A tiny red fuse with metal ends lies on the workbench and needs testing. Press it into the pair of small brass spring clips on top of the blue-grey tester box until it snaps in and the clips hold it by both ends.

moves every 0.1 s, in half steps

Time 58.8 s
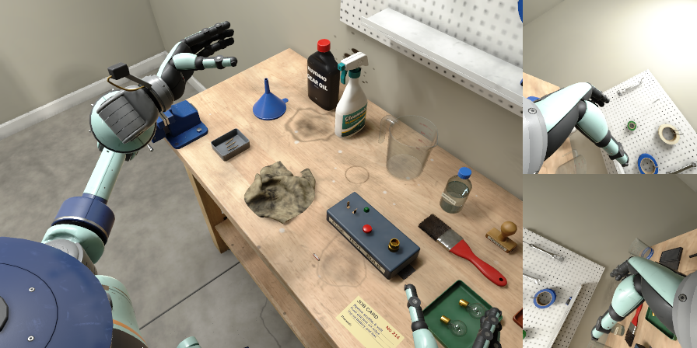C549 R548652312531493595595513470096t515488623i521606624m504606625r487607622e518702210 L469596410598485516515496401096t515512623i521394624m504394625r487393622e391660422

R496498499 L496500499
Lm500502500
Li498500500m500519499r500511501
R499498497 Li496500500m500544485r500542494
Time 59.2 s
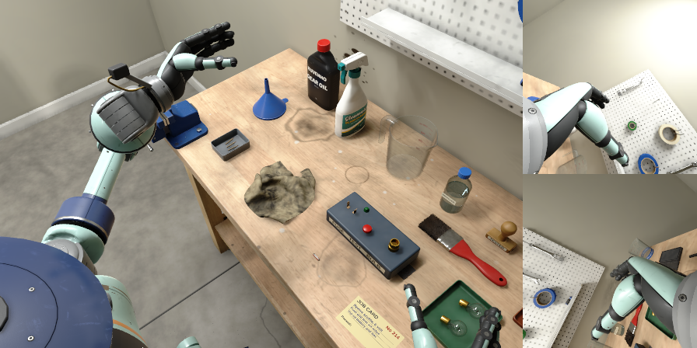C549 R548652312531493595595513470096t515488623i521606624m504606625r487607622e519702210 L469596410598485516515496401096t515512623i520394624m504406625r487401622e391660422

Li495500500m502555462r502563467
Lm502541456r503551448
Li498500500m502517469r503523456
Lr501503477
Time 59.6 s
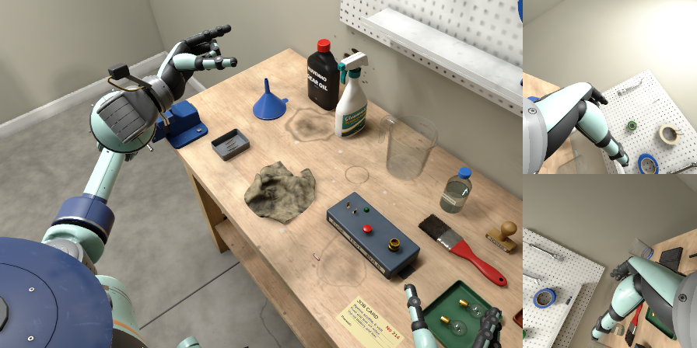C549 R548652312531493595595513470096t515488623i521606624m504606625r487607622e519702210 L469596410598485516515496401072t515512623i516395624m506456579r490461572e391660422

Lm500501494r500500492
Li499500500m500500496r500499496
L503508491502504505500t500497501i500504501m500500497
L512524483506510513500t500493502i500507502
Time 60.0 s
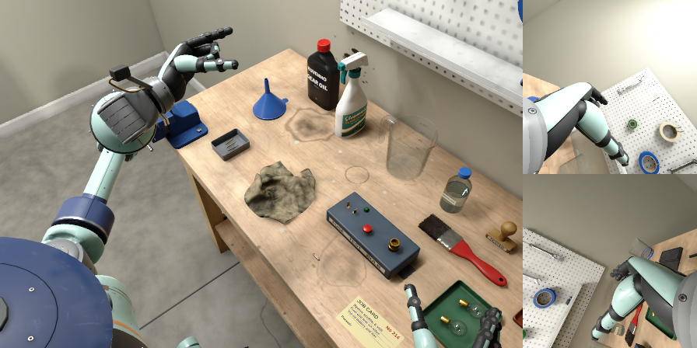C549 R548652312531493595595513470096t515488623i521606624m504606625r487607622e519702210 L470598409598488514513497401069t515511623i515397625m506456575r490459566e391660422

L519544477510514520500t500490501i500509501
L525560471511516523500t500489500i500510500
L529570466511516523500t500490499i500510496e494532500
L532576465511516523500t500491495i500510491e492530499
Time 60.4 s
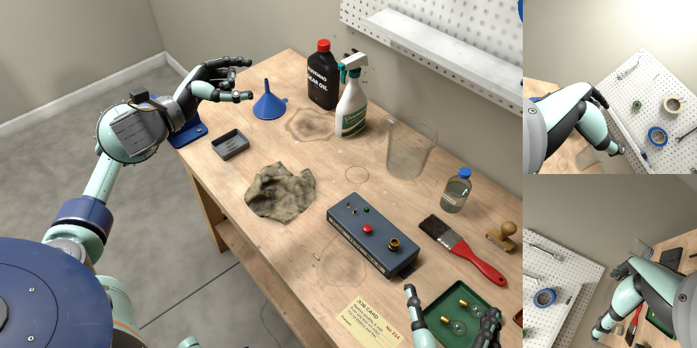C549 R548652312531493595595513470096t515488623i521606624m504606625r487607622e519702210 L476612403600504502502507400048t515497624i515411623m506456575r490459566e388664422

L529580466510518525500t500490488i500510486
L529582466511520527500t500489484i500509486
L527582467511520527500t500491487i501509491
L528584470513520528500t501492493i502509497
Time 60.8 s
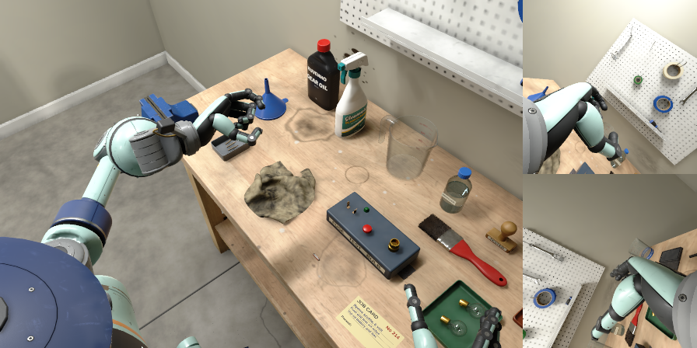C549 R548651312531493595595513470096t515488623i521606624m504606625r487607622e519702210 L483629397597522491488513402030t516485609i516423608m506456575r490459566e385670422

L527582472513520528500t501491497i501510499e497524497
L527584472513520528500t501490499i501511500e501522496
L525584473513520528500t501490500i500505500e506522496
L525588473513520528500i501505500
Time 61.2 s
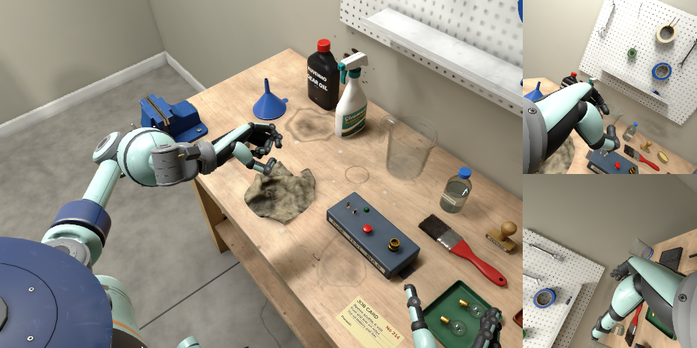C549 R548651312531493595595513470096t515488623i521606624m504606625r487607622e518702210 L489650390587545480469519407012t517472607i517434608m506456574r490459566e384674421

L524586475513520528500
L521588476513520530500t500504499i501504499m500500499
L521588478513520530500t500496497i501510496m500500497r500500498
L521586478513520528500t500501500i499500500m501500500r500501500
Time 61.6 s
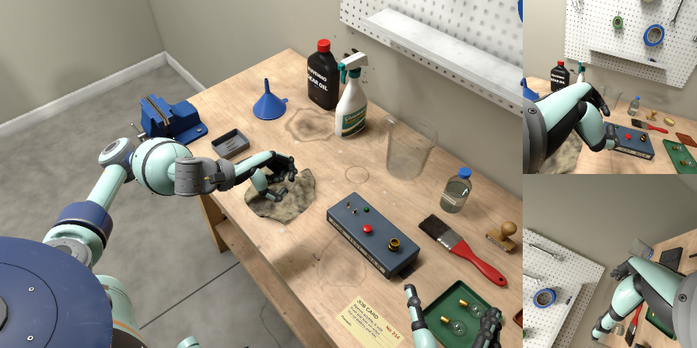C549 R548652312531493595595513470096t515488623i521606624m504606625r487607622e518702210 L494671385571565473451518415006t517470605i519442606m506456572r490459565e386678421

L520590480513520528500t500497501i499497501m500500501r500500501e523520496
L518590481511520527500i499495502e525518494
L518590481511520527500t500499500e528524493
L514590484512518526500e534524489
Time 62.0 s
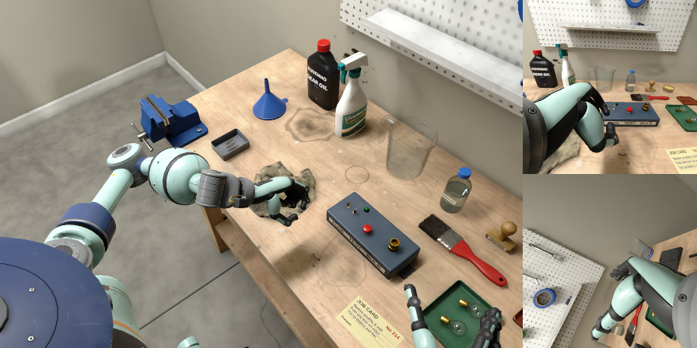C549 R548651312531493595595513470096t515488623i521606624m504606625r487607622e519702210 L498691381552580471436514424007t517469606i518437608m506456574r490459566e390682420

L514588486512518526500e534524489
L511584487512518526500e536520490
L509570488512518526500e534510493
L507556492513516524500
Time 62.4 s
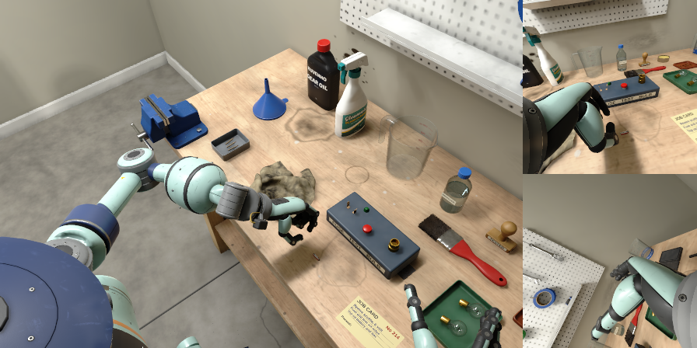C549 R548652312531493595595513470096t515488623i521606624m504606625r487607622e519702210 L500707379534590472426508434007t517469606i518437608m506456574r490459567e395685418

L505538493511514521500
L504524495510514520500
L501508496507510515500
hold
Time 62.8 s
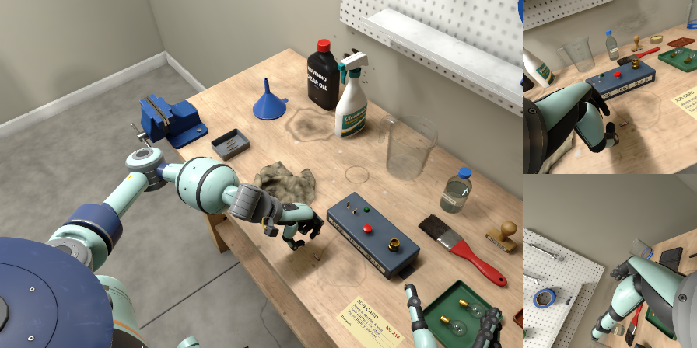C549 R548652312531493595595513470096t515488623i521606624m504606625r487607622e519702210 L501714379517596477419500441007t517469606i518437608m506456574r490459567e401684417

L498498499
hold
hold
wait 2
L497498497500502500500
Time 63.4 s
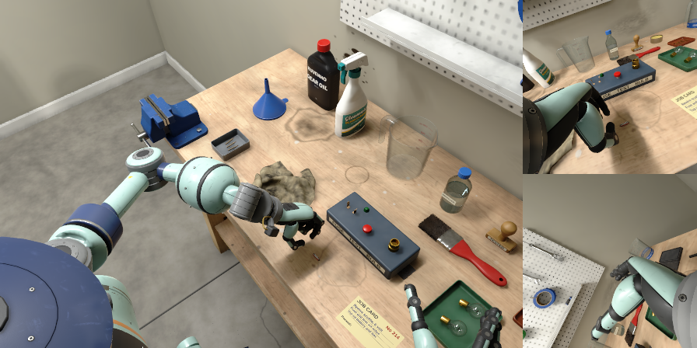C549 R548652312531493595595513470096t515488623i521606624m504606625r487607622e519702210 L501714379517596477419500441007t517469606i518437608m506456574r490459567e401684417

hold
L495496496500500500500
hold
hold
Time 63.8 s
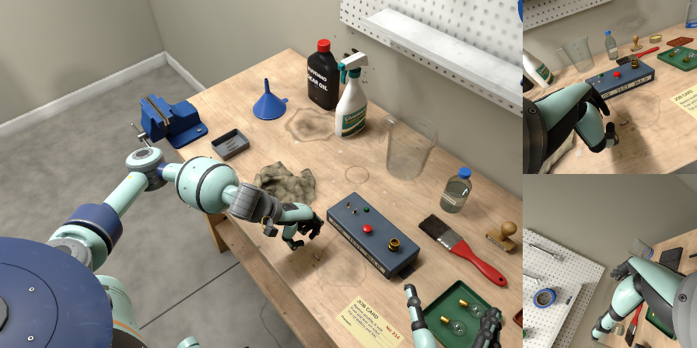C549 R548652312531493595595513470096t515488623i521606624m504606625r487607622e519702210 L500714379517596476419500442007t517469606i518437608m506456574r490459567e401684417

L501500498
L507508492
L516518485
L519530482
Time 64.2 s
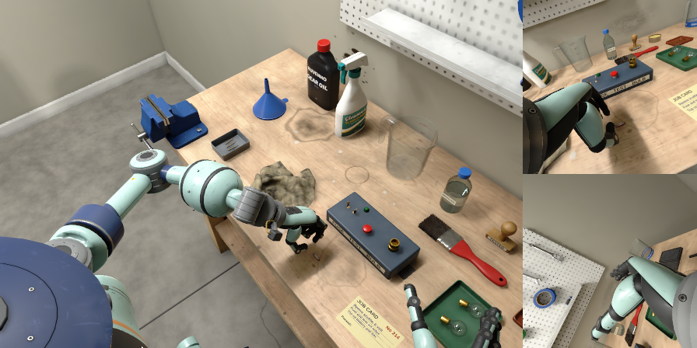C549 R548652312531493595595513470096t515488623i521606624m504606625r487607622e519702210 L503716377517596476419500442007t517469606i518437608m506456574r490459567e403685417

L519538483
L511538487
L505532493
L499528496
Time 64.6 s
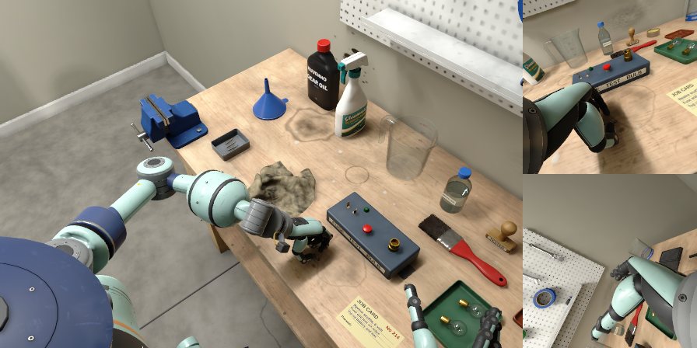C549 R548652312531493595595513470096t515488623i521606624m504606625r487607622e519702210 L506724375517596476419500442007t517469606i518437608m506456574r490459567e405690414

L499522497
L499514497
L499508497
hold
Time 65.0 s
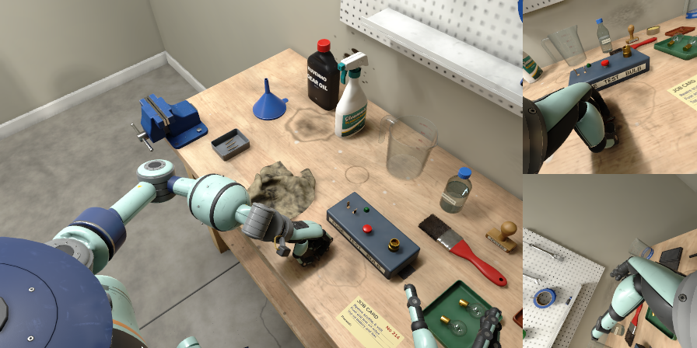C549 R548651312531493595595513470096t515488623i521606624m504606625r487607622e519702210 L506727375517596477419500442007t517469606i518437608m506456574r490459567e405692414

L498504499498500499500
hold
Lt500500501
Lt500499501i500501501
Lt500495501i500504501
Li500505500
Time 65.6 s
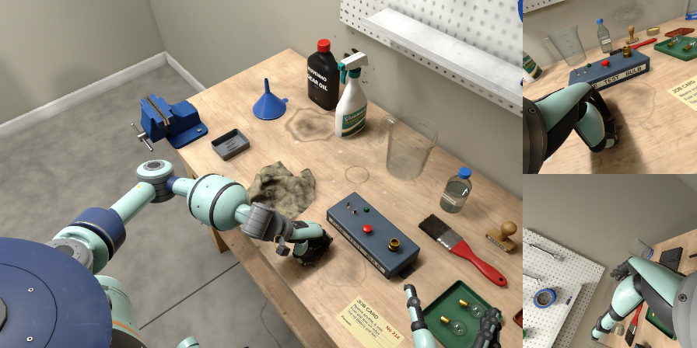C549 R548651312531493595595513470096t515488623i521606624m504606625r487607622e519702210 L506727375518595476419500442007t518469606i518438608m506456574r490459567e405692414

L497504497t500496500i501505500
Li501505500
Li501505500
Lt499499500i500505500
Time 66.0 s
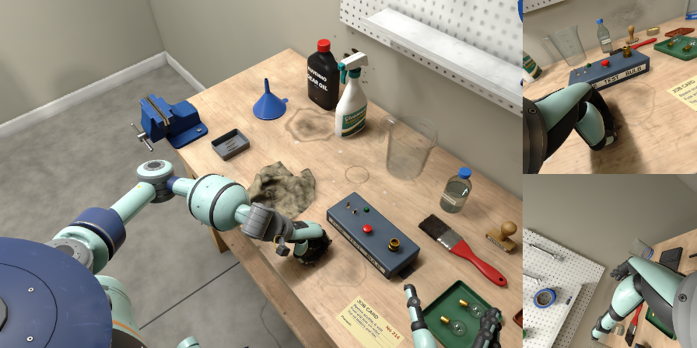C549 R548651312531493595595513470096t515488623i521606624m504606625r487607622e519702210 L506727375518595476419500442000t518464606i519445608m506457574r490459567e405692414

Lt499498500i500505500
Lt500497500
Lt500500499i500501499r500500499
Lt500499499i500502498m500500497r500500497
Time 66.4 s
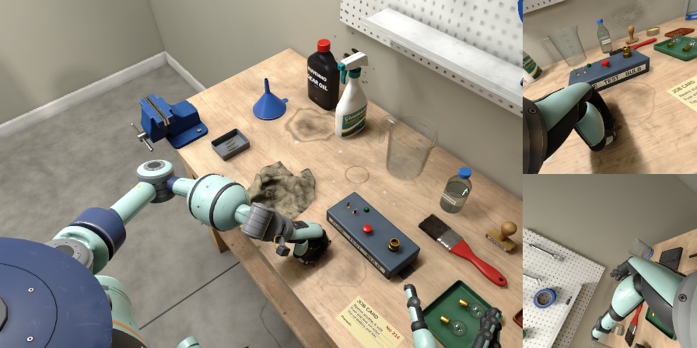C549 R548651312531493595595513470096t515488623i521606624m504606625r487607622e519702210 L506727375518595476419501442000t518463606i519447608m506457574r490459566e405692414

hold
Lt500497499i500503499m500500497r500500497
L496502499m500500497r500500497
hold
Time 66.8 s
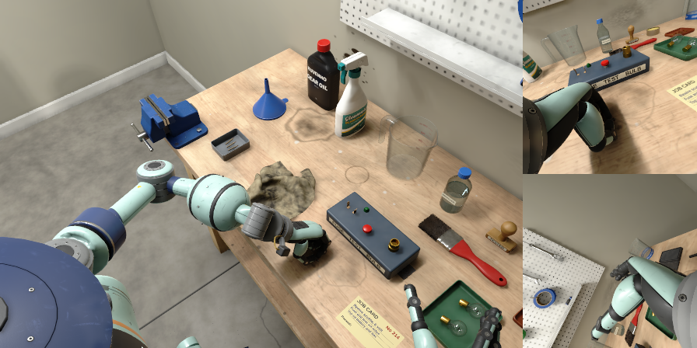C549 R548651312531493595595513470096t515488623i521606624m504606625r487607622e519702210 L506727375518595476419500442000t518464606i519447607m506456571r490459563e405692414

Lm500500497r500500497
L496496499
L498486499
L501468503t500498499m500500499r500499499
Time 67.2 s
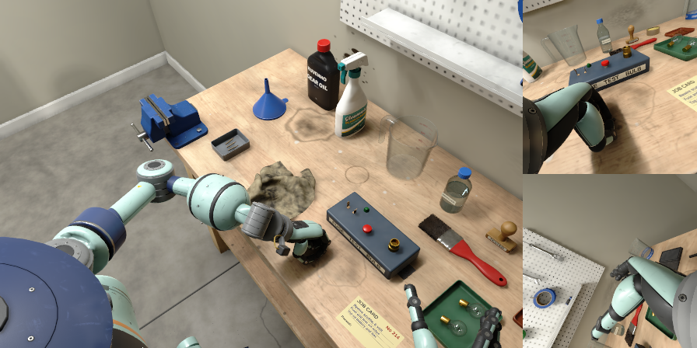C549 R548652312531493595595513470096t515488623i521606624m504606625r487607622e519702210 L506726375517595476419500442000t517464606i519447608m506456567r490459560e405692414

L504452506r500499500e518474504
R497498497 L510440514e521464506
L519432524m500500501
L529434538r500500501
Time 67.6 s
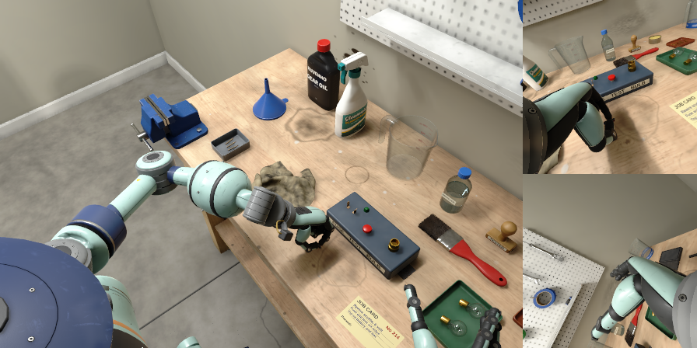C549 R548652312531493595595513470096t515488623i521606624m504606625r487607622e519702210 L508714378518595476419500442000t517464606i519447608m506456567r490458559e407685416

L539440550
L547456559
L552470563
L550488563502500501500
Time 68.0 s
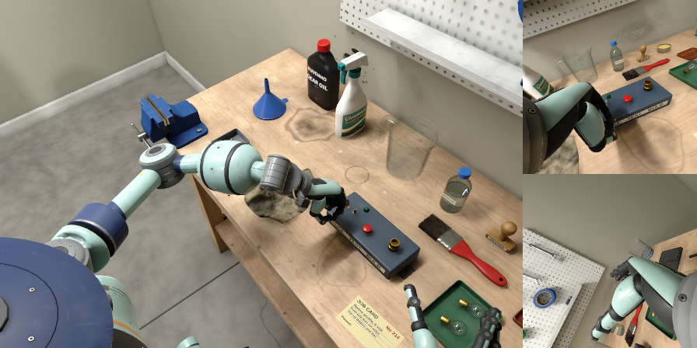C549 R548652312531493595595513470096t515488623i521606624m504606625r487607622e519702210 L518705391517595475419500442000t517464606i519447608m506456568r490458560e412679415

L545498557
L537506545
L528508536501500498500
L517508523e523498489
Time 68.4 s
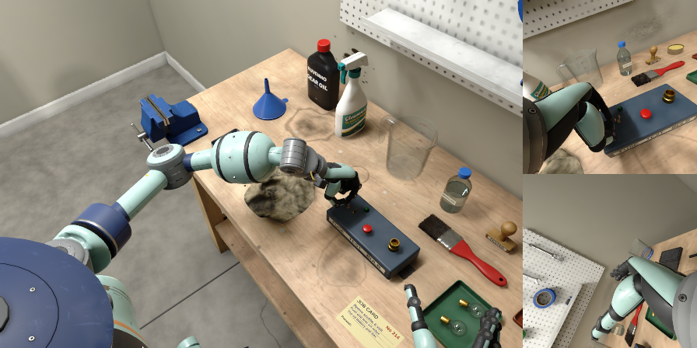C549 R548652312531493595595513470096t515488623i521606624m504606625r487607622e519702210 L527706402516596476418499442000t517464606i519447608m506456568r490458560e417679413

L509506512e520498490
L501500503
hold
hold
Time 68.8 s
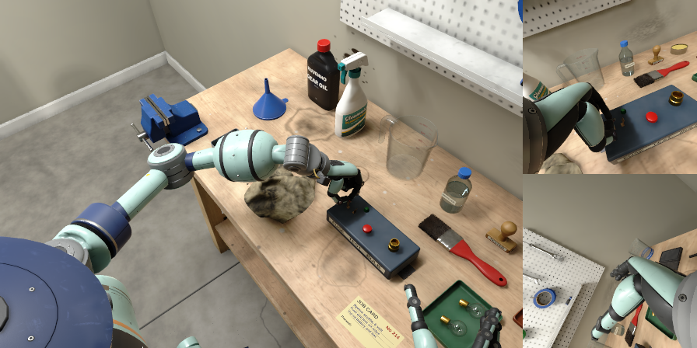C549 R548652312531493595595513470096t515488623i521606624m504606625r487607622e518702210 L528707403517596476418500442000t517464606i519447608m506456568r490458560e418678413

L502504494497498497500
L506510489493496495500
L507514488491496495500
L504514489491496495500
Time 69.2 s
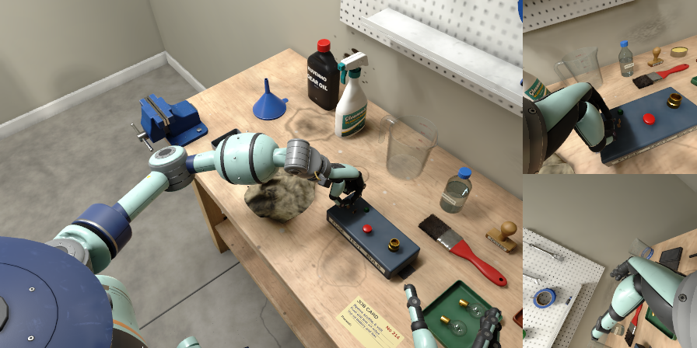C549 R548652312531493595595513470096t515488623i521606624m504606625r487607622e518702210 L530708402519594473419500441000t517464606i519447608m506456568r490458560e418680413

L500514494
L499512497
L498508499
L497506497
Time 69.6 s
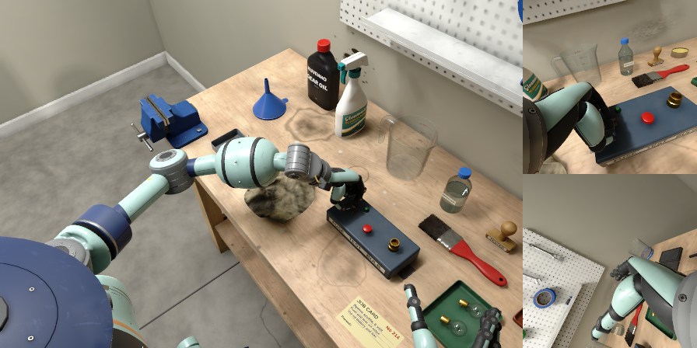C549 R548652312531493595595513470096t515488623i521606624m504606625r487607622e518702210 L531712401521593471420499440000t517464606i519447608m506456568r490458560e418682412

hold
L496500499
hold
hold
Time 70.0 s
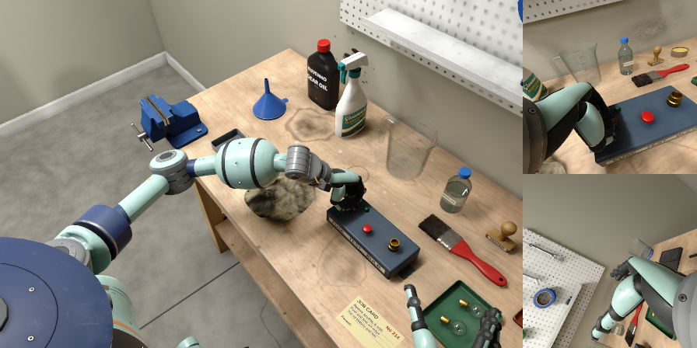C549 R548652312531493595595513470096t515488623i521606624m504606625r487607622e518702210 L530712401521593471420499440000t517464606i519447608m506456568r490458560e418682412

hold
L496498499512506507500t501497499i501503498
L496498499524510515500t501494498i501506497
L498500499526510516500t501491496i502508495m500499498r500500498
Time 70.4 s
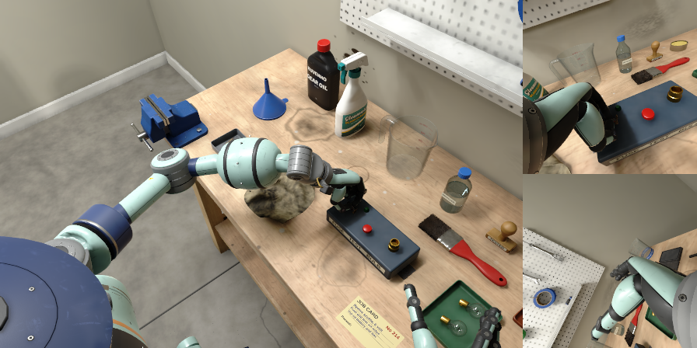C549 R548652312531493595595513470096t515488623i521606624m504606625r487607622e518702210 L530712402515596478418500443000t518464606i519447608m506456568r490458560e420680412

L497500501521506512500m500500497
L496500501516502510500t501491495i501509494m500500497r500499497
L496500501511500506500m500500497
L497504497t502491495m500499498r499499498
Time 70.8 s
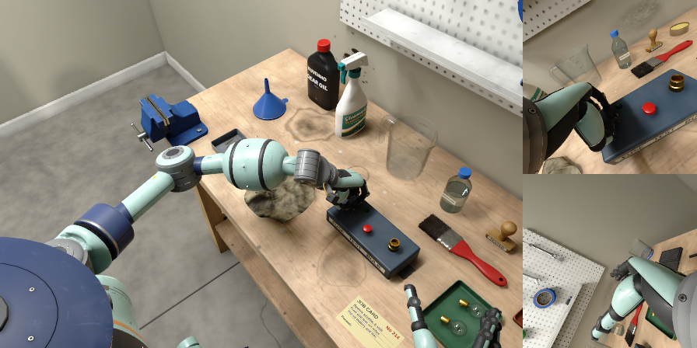C549 R548652312531493595595513470096t515488623i521606624m504606625r487607622e518702210 L530713403508599490417501445000t518463606i521447608m506456564r490458557e423678411

hold
L498506495t502488494i501511493
L500506494t502487493i502513492
Lt502485491i502514490
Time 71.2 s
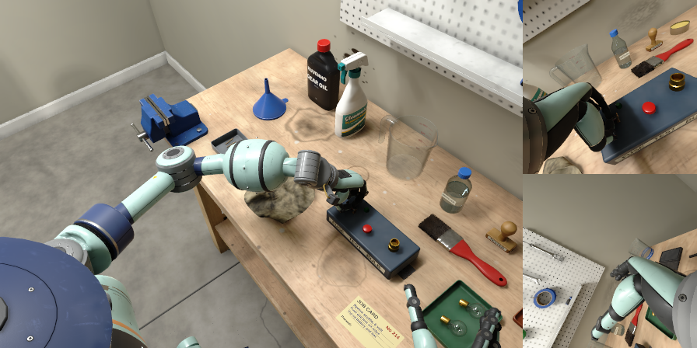C549 R548651312531493595595513470096t515488623i521606624m504606625r487607622e518702210 L530713403508599491417501445000t517463606i520447608m506455563r489457556e423678410

Lt503483490i503516489
Lt504481488i504517488
Lt504480487i504518487
L498508495
L498510495
